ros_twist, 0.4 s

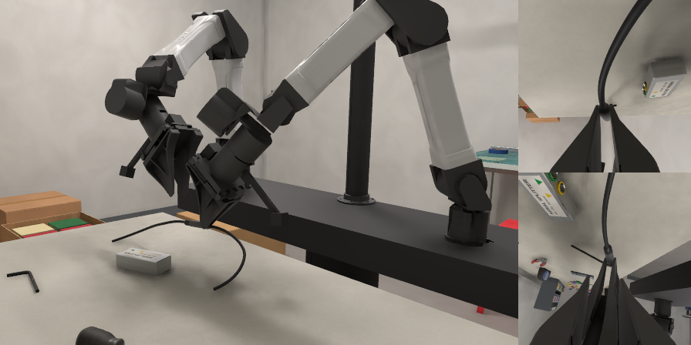R 369 -120 920, 0 76 -65, -98 -11 -13, 31. L 356 -40 872, 20 -67 -71, 96 29 0, 11. Camera 844 609 1100, -68 -72 -16, -73 69 1

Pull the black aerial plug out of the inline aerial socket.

right_twist: {linear: {x: -0.007, y: 0.067, z: 0.000}, angular: {x: 0.23, y: 0.02, z: 0.03}}
right_gripper: {position: 0.028}
left_twist: {linear: {x: 0.017, y: 0.023, z: 0.050}, angular: {x: -0.02, y: 0.00, z: -0.45}}
left_gripper: {position: 0.001}
